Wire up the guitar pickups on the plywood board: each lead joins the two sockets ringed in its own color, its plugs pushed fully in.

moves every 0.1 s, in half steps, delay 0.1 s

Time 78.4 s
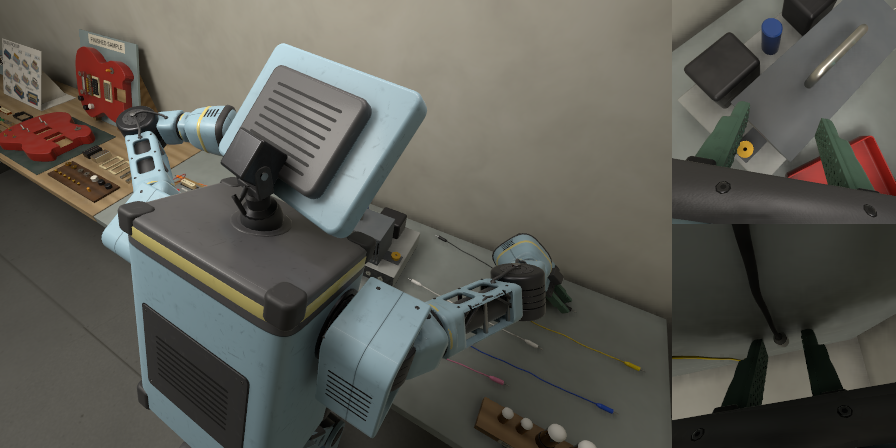C544 R660717383569557454555500583039e589648349 L481663448557582503505500400060e372617451

R489472502
R493484501
hold
hold
R501502499500500500462
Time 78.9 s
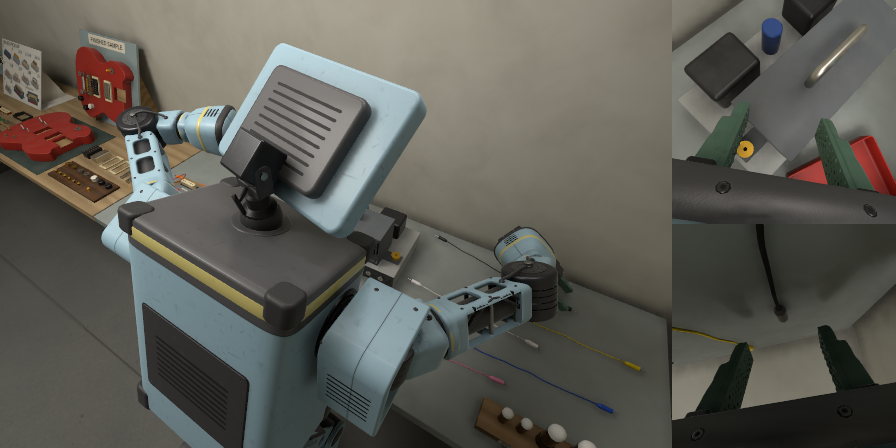C544 R658711384569557455555500583060e591644346 L481663448557582503505500400060e372617451

R501506499
R503510497
R504512499
R504512499
R503510500503500500500
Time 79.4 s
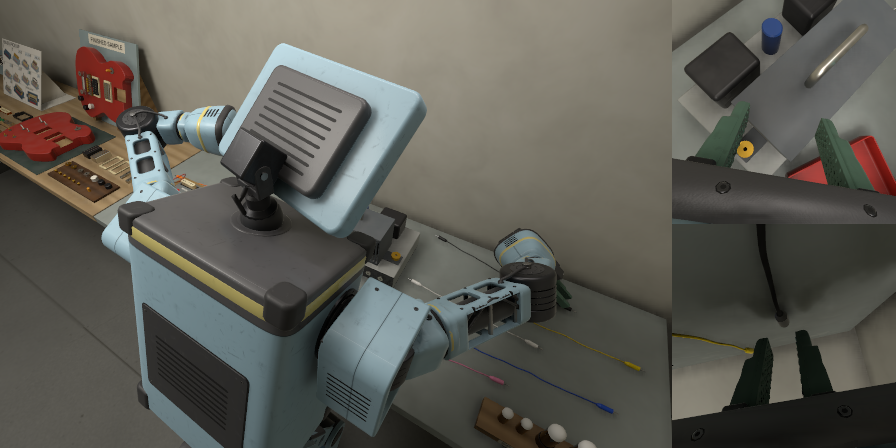C544 R658713383569557455555500583022e591645346 L481663448557582503505500400060e372617451

R503510500
R504512499
R503512497
R503510497
R504510499
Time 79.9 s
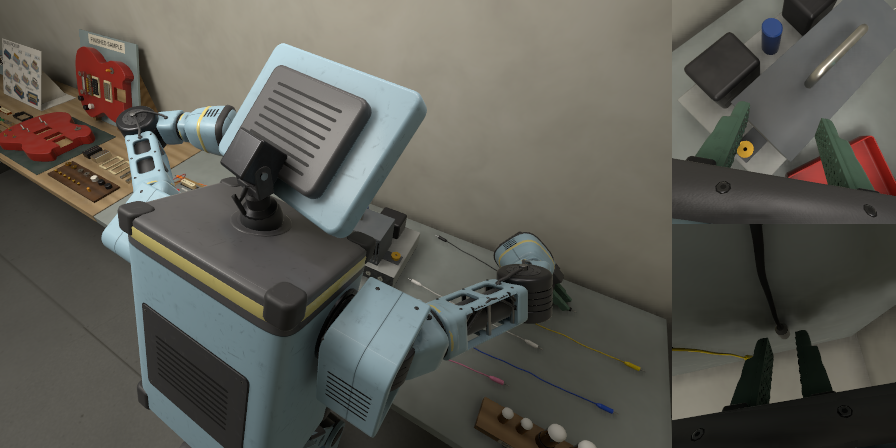C544 R659716383569558455555499584022e590647347 L481663448557582503505500400060e372617451

R504512499
R504512499
R504512499
R500500500
hold
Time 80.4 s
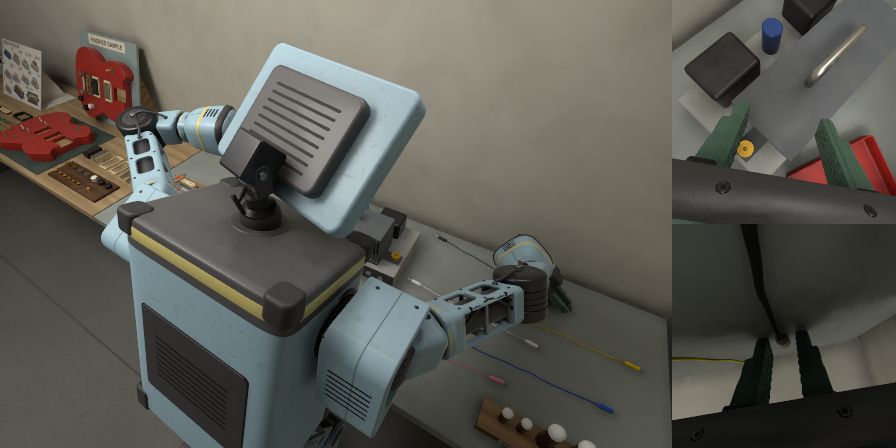C544 R660718382569557455555499583022e589649348 L481663448557582503505500400060e372617451

hold
hold
hold
hold
R500500500500500500478
hold
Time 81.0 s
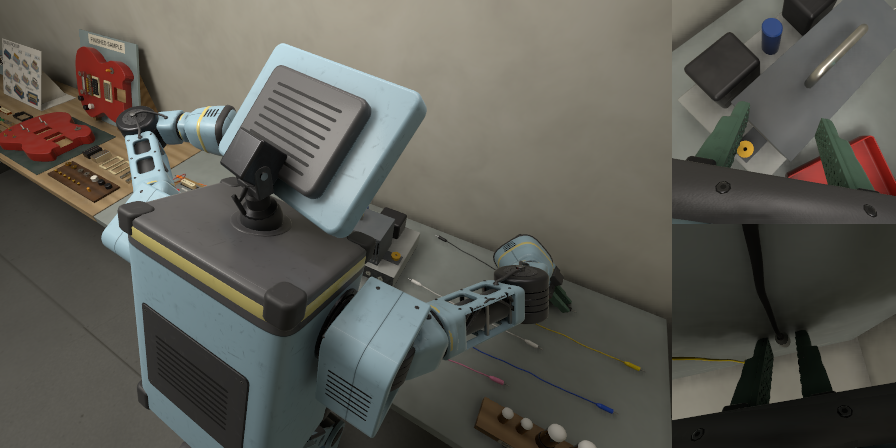C544 R660718382569557455555499584022e589649348 L481663448557582503505500400060e372617451

hold
hold
hold
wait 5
R493464501 L501496499
R484426504503500500500 L500492497
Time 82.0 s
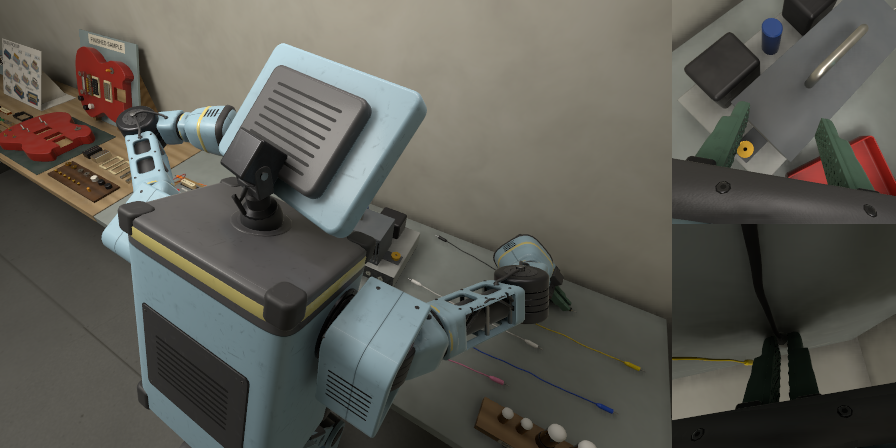C544 R660717382569557455555499584009e589649348 L481663448557582503505500400060e372617451

R481406506508502503500 L500488497
R477404508513502505500 L500490497
R467394514519504509500e519430455 L503488497
R457386518526506514500e514430454 L502488496
R453380519531508515500e510438458 L502486496
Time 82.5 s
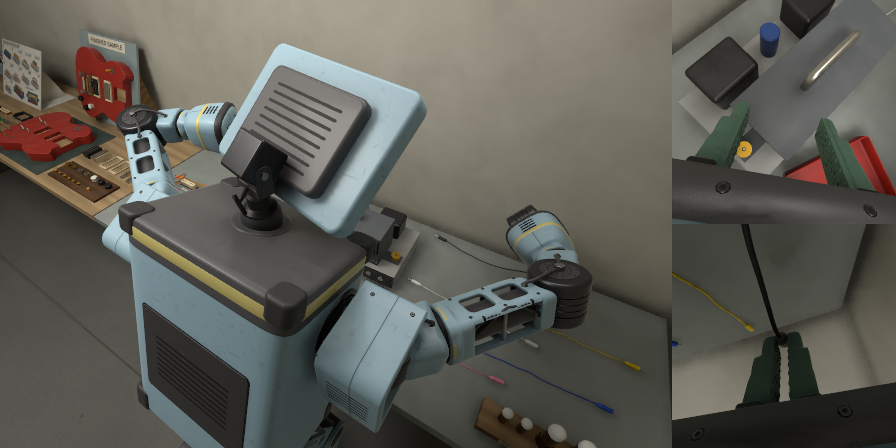C544 R653691385565566462557492582009e595633337 L482660447557582503505500400060e372616451

R451380518531510515500e504442461 L502484496
R451382518529510517500 L502486496
R453380519529510517500 L502484496
R451380518529510517500 L502482496
R451382518529510517500 L502482496
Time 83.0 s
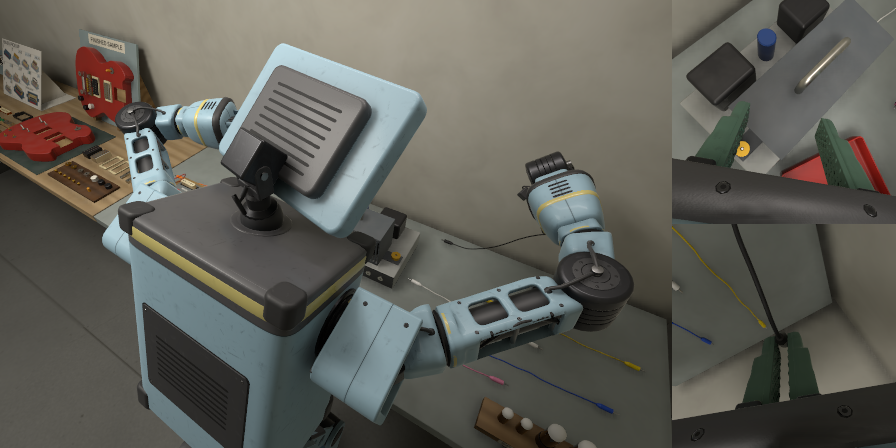C544 R640659390551583478566478572009e596618327 L482656446557582503505500400060e373614451

R451380518528512518500e489452500 L502480493
R451382521526512519500e483450508 L502478493
R448382521526512519500e477440505 L503478494
R445388521526512519500e476440512 L503480494
R437384526528512521500e468434510 L503474494
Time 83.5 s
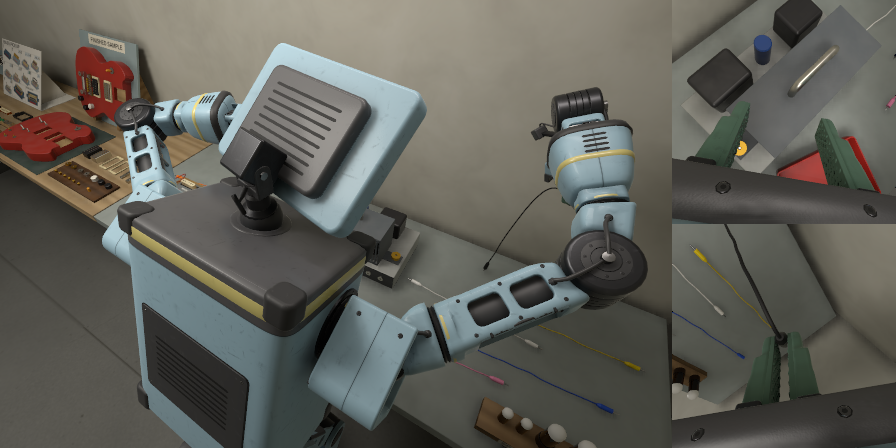C544 R627627396535594496578473557009e593605327 L483651444557582503505500400060e374612451

R427394530525510521500e465438516 L502476493
R415404535523510519500 L502478493
R405414539521510519500 L503478494
R397428541516510518500 L503478494
R391438544515508516500e465466530 L503478494
